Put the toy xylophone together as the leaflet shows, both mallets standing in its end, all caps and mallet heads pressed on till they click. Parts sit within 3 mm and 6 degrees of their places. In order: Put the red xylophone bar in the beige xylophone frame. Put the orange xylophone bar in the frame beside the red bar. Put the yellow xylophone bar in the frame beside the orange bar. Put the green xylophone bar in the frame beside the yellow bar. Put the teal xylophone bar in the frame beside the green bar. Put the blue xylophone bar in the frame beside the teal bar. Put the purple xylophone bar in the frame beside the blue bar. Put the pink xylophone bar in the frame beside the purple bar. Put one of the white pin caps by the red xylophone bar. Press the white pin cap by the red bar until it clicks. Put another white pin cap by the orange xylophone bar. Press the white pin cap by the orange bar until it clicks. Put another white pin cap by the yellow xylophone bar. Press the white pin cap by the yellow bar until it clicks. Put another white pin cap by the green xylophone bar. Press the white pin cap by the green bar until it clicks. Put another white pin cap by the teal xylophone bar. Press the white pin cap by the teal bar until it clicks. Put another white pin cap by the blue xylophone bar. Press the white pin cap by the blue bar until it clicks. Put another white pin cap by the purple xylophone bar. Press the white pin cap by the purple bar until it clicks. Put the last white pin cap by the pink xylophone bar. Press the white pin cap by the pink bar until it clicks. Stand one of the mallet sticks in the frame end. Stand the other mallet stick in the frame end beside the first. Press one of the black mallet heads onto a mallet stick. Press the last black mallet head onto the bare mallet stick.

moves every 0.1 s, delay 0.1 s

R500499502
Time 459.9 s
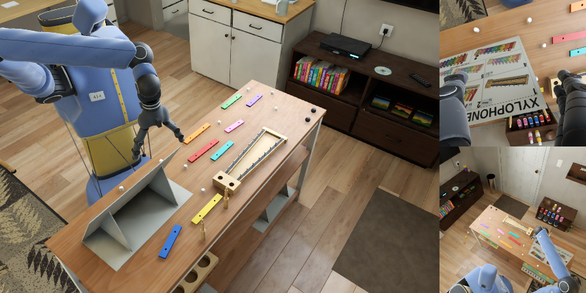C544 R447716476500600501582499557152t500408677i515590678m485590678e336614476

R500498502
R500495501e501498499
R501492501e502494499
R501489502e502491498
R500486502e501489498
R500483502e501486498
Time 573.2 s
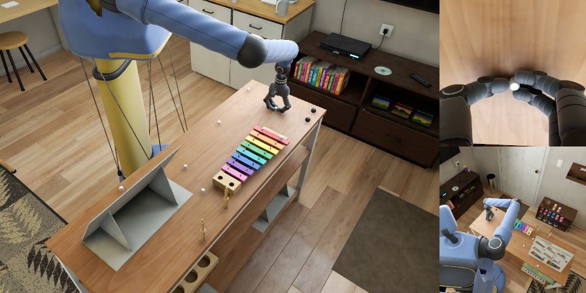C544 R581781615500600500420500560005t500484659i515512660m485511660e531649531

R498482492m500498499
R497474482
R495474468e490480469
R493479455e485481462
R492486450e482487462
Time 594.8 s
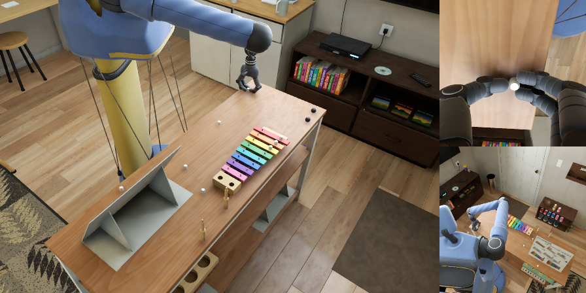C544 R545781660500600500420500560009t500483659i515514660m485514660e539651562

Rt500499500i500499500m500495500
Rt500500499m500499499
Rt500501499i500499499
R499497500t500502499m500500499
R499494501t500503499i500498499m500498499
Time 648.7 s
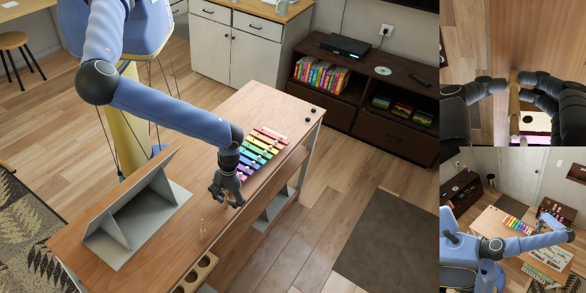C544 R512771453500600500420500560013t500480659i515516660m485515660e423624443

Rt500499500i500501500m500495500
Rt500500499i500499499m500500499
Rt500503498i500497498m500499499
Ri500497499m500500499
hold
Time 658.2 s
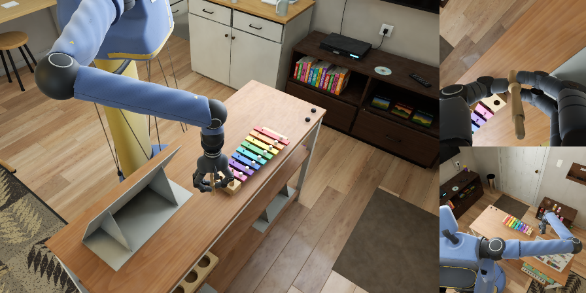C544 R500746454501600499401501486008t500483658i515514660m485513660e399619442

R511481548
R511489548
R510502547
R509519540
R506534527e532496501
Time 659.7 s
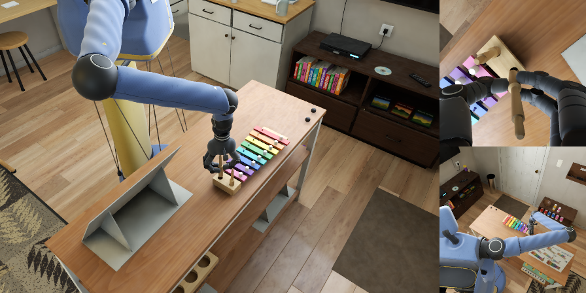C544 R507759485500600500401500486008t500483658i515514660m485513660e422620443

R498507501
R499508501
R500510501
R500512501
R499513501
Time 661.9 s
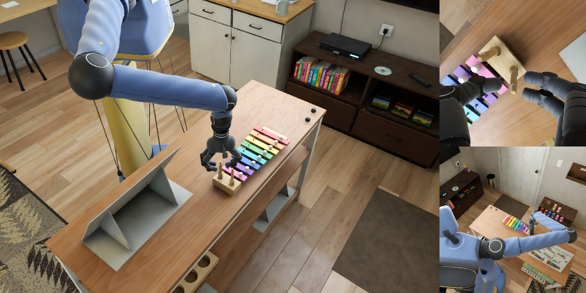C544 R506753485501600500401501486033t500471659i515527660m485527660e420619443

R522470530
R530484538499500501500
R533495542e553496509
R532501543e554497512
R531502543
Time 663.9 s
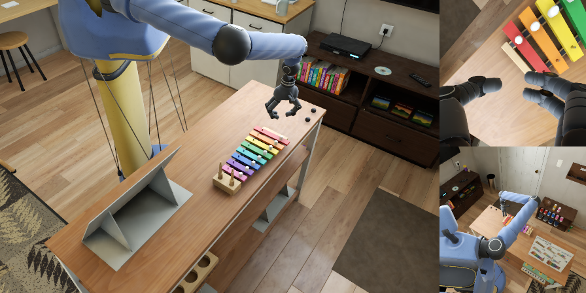C544 R580751565499600500401499486034t500471659i515527660m485528660e511622491

R542503531
R542504531
R542504530
R542506530
R541510529e524512550
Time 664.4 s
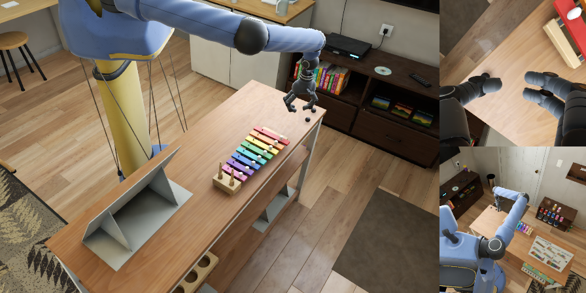C544 R604754582499600500401499486034t500471659i515527660m485528660e527626515

R537520527e521517551
R530527522e515521546
R518528513
R507522505
R500512500
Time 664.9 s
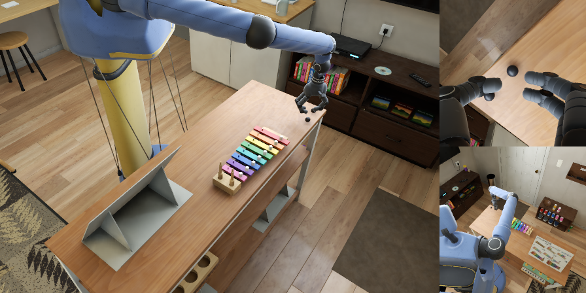C544 R620767593499600500401499486034t500471659i515527660m485528660e537634539

hold
hold
hold
R500507502
R499516502
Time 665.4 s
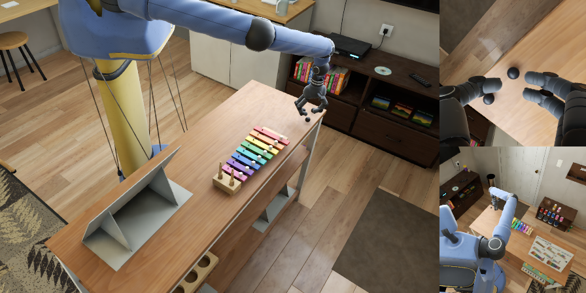C544 R620769593500600500401500486034t500471659i515527660m485528660e536637540

R498521501
R499520500
R499516500
R499509501
hold
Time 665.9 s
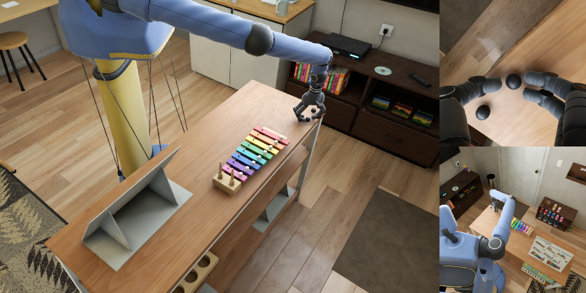C544 R620780593500600500401500486034t500471659i515527660m485528660e536643544

hold
hold
R499499501t500508500i500495500m500495500
hold
Rt500506500i500495500
Ri500495500m500495500
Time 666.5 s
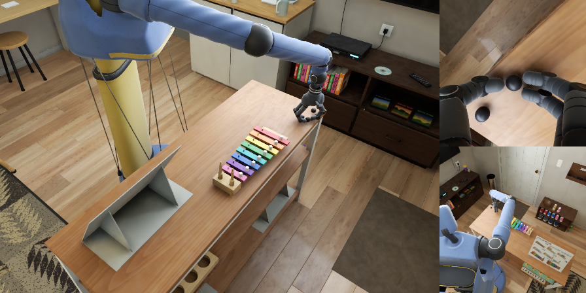C544 R620780593500600500401500486025t500477659i515524660m485524660e536644544

Rt500501500i500495500
Rt500498500i500499500m500496500
Rt500497500i500501500m500495501
hold
Rm500495500
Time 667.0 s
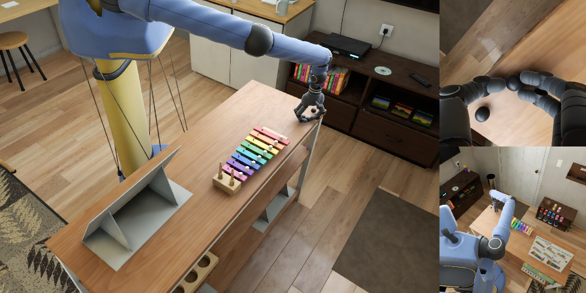C544 R620780593500600500401500486020t500477659i515521660m485518660e536644544

Rm500494500
Rm500494500
Rm500495500
Rm500498500
Rt500505498i500497498m500499498
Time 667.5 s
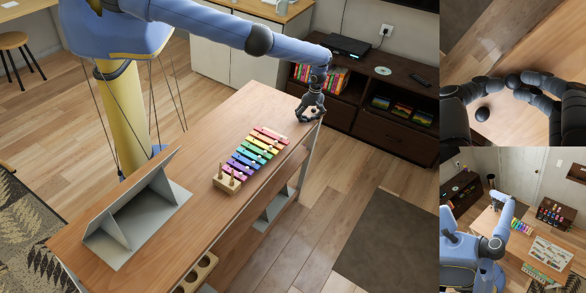C544 R620780593500600500401500486018t500476659i515522660m485511661e536644544

Rt500506497i500496498m500498497
Rm500498498
R499496501t500505499i500495499m500497499
R499493501t500505498i500494498m500496499
R497485498t500506498i500493498
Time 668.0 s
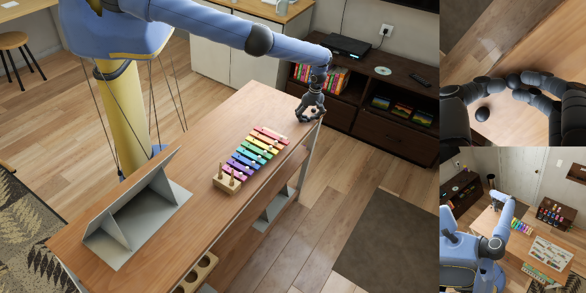C544 R620780593500600500401500486014t500479658i515521660m485510659e536644544

R492474493i500493497
R485468485t500507497i500492497m500496499
R475470474t500508497i500491497
R468475466t500508496i500490496m500496498
R465481463t500509496i500489495
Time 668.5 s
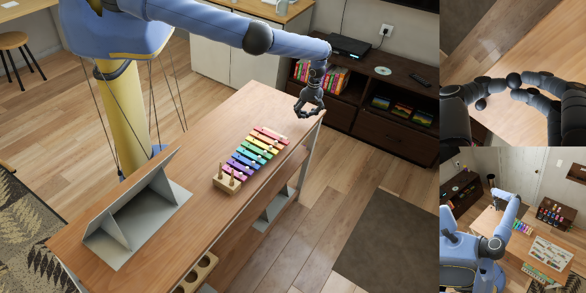C544 R614768586501600500401501486012t500480658i515521660m485506659e533635529

R465485463i500488494m500498499e478487456
R464486462t500509496i500487494
R464486462
R464486461
R464486461
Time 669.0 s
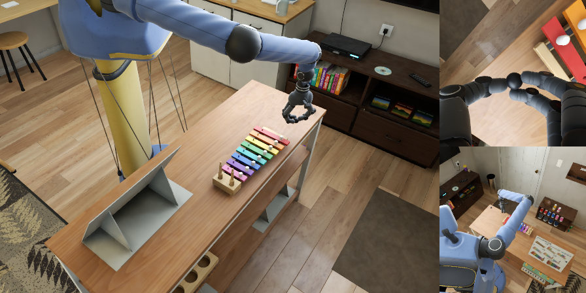C544 R595759565501600500401501486010t500481658i515521660m485505658e519627502

R464487462
R465486462e467489464
R465486462e468488467
R465486463
R464487462i500486494m500499501
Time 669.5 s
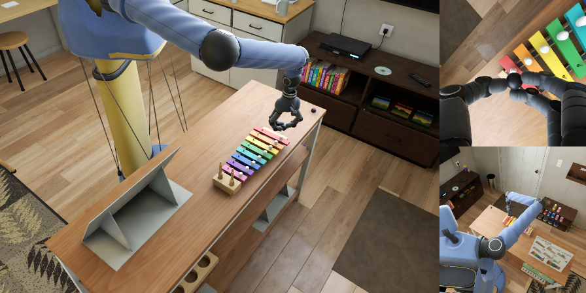C544 R576752543501600500401501486010t500481658i515522660m485505658e500620480

R465486462
R464487462
R464486462e459492472
R465485462e457491474
R465485462e456493477
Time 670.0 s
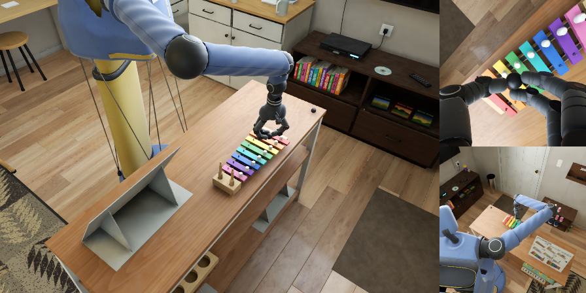C544 R557745521501600500401501486010t500481658i515521661m485505659e477616462

R465487463500500502500e457495478
R465486463500500503500e459495482
R465485462499501503500
R464488463499500503500
R465486462499500503500
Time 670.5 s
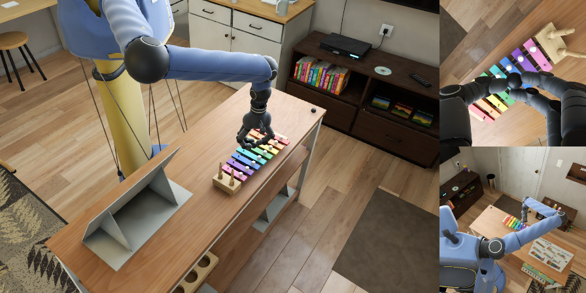C544 R538739500498600500401498487010t500481658i515521661m485505659e453612450

R465491462499500503500
R466498463500500503500e463501491
R471506469
R482513482
R491513493
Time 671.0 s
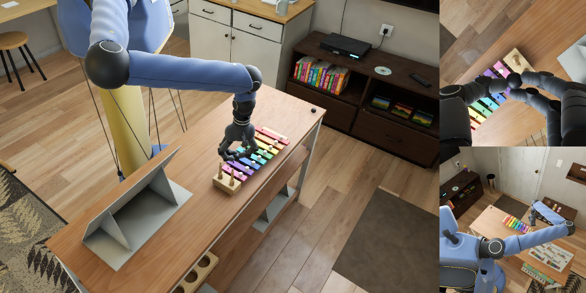C544 R520736479495600500401495486010t500481658i515521661m485505659e430612444

R497506499
R500499501499500500500i500486492
hold
hold
hold
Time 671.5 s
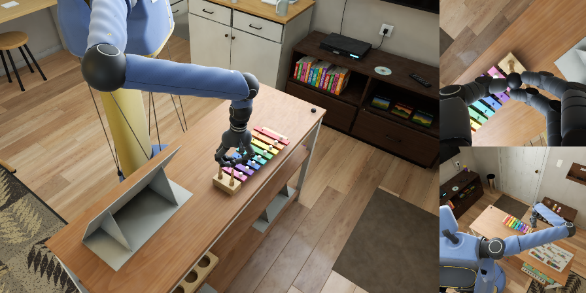C544 R518740477494600499401494486010t500480658i515521660m485505659e429614444

R499503503
R500507504
R500508504
R499507502
R498506501
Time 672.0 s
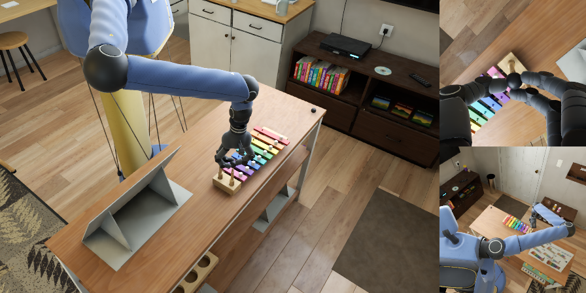C544 R518743478494600499401494486010t500480658i515521660m485505659e431615444

R499505501
R500504501
R500503501i500486493m500500501
R499502501
R499502502
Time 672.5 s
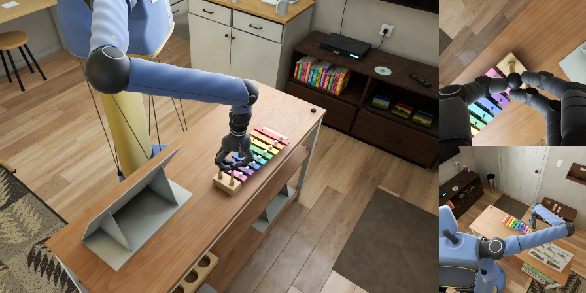C544 R518747478494600499401494486010t500480658i515521660m485505659e431616444

hold
hold
hold
R499502501t500513493i500483491m500497498
R499505501t500514492i500482490m500496498
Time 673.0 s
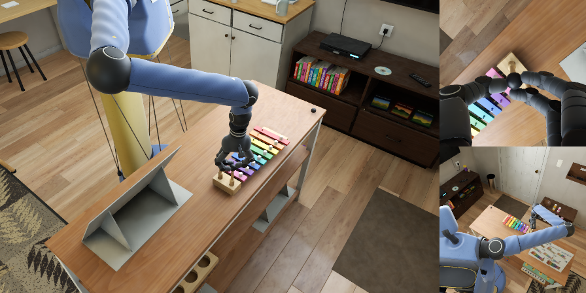C544 R518747478494600499401494486010t500481658i515521660m485505660e432616444

R498507501t500515492i500481490m500495498
R498507501m500496499
R498507501
R499508501t500513495i500482492m500499500
R499506501
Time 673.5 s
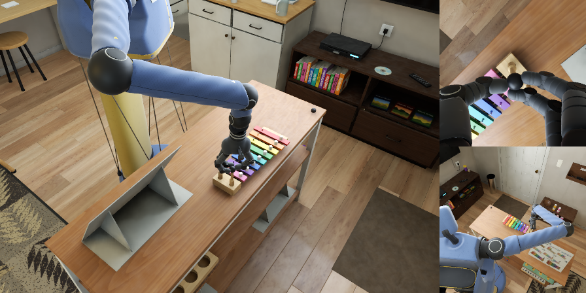C544 R518751478494600499401494486007t500482656i515522659m485502659e432617445

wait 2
R498502501t500506498i500490497
R498500501t500499500i500499500m500499500
R498499502t500498500i500501500m500502500e501498500
R498498502t500497500i500502500m500503500
R499497502t500497500i500503500m500505500
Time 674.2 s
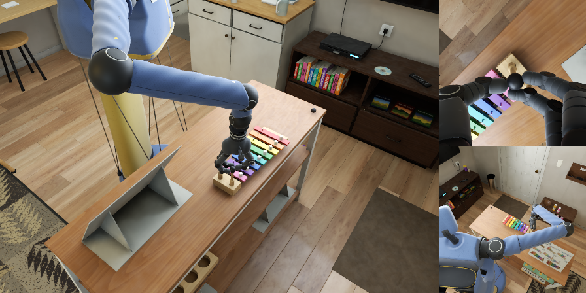C544 R518751477494600499401494486010t500481656i515524660m485502658e433617445

R498496502t500492503i500507500m500513501
R499492502t500490501i500511500m500521500
R500487502t500494501i500506500m500519501
R502477505t500498500i500500501m500513501
R506469509i500495500
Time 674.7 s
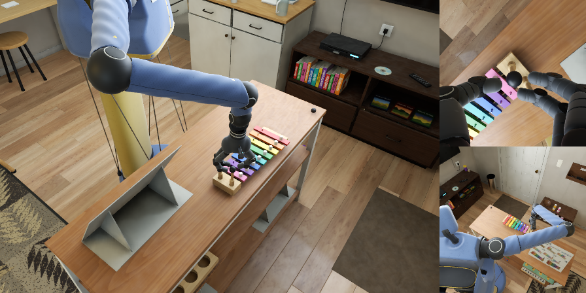C544 R518748478494600499401494486034t500471658i515534660m485521659e432616444

R518473522i500494500
R528484535500500499500e534493508
R534494541500500499500e543495511
R534500541500500498500e543499513
R533504541500500498500
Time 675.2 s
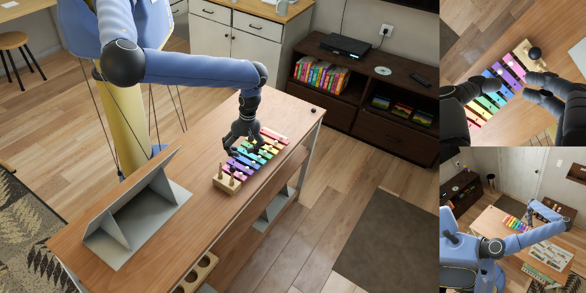C544 R529738491496600499401496486034t500471658i515528660m485527660e444612448

R532505540501500497500
R532506541501500497500
R532506541
R533505542500500498500e543503521
R533506541
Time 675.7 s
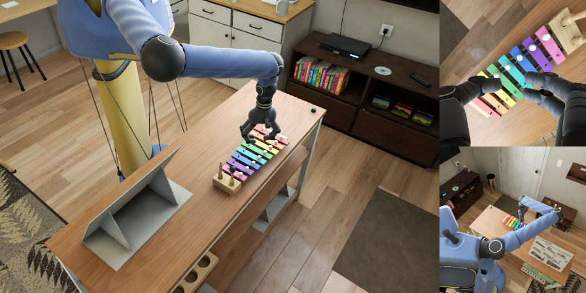C544 R548741513499600500401499486034t500471658i515527660m485527660e467614457

R533506541
R533506541
R534505541
R533505541
R533505542
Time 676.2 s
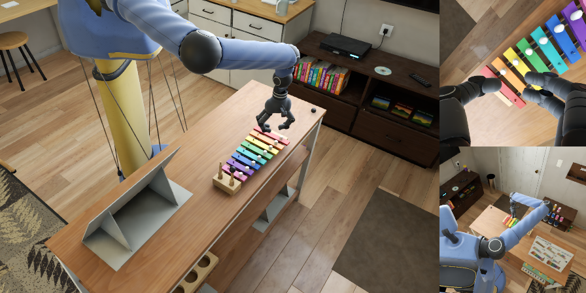C544 R567745535499600500401499487034t500471658i515527660m485527660e491617472

R533505541e538505535
R533505542e537505537
R533504541e535507538
R532506541
R533506541
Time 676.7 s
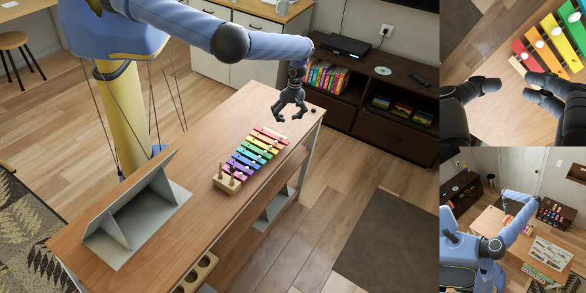C544 R585749558499600500401499487034t500471658i515527660m485527660e512620492

R533505541
R533505541
R533506541
R533506541
R533505541
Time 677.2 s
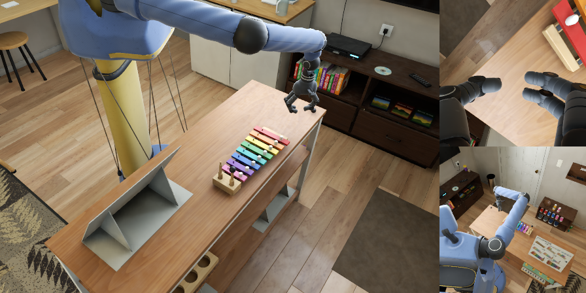C544 R604753580499600500401499487034t500471658i515527660m485527660e528625516

R533505541e522508554
R533507541
R532509541
R530516538
R527521533
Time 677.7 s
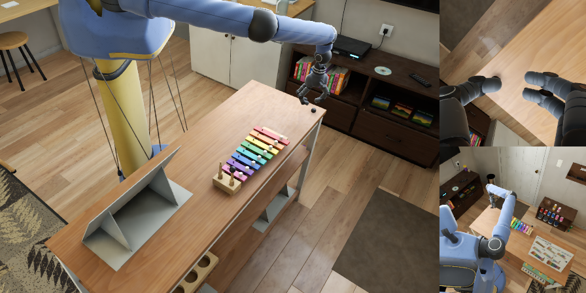C544 R622758602499600500401499487034t500471658i515527660m485527660e539631547

R517523522
R508520510
R501512502
hold
hold
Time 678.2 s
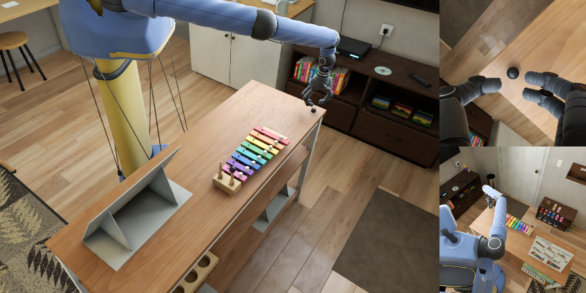C544 R631769612499600500401499487034t500471658i515527660m485527660e542640566

hold
R499499502
R499503502
R499511500
R499518500
